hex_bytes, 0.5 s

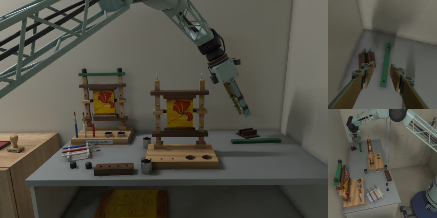R 350 254 1040, 48 88 1, 6 -3 -100, 50. Base. Camera 402, 0 23 97, 100 2 0

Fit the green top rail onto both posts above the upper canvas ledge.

903910C117F553D868B7E800800800
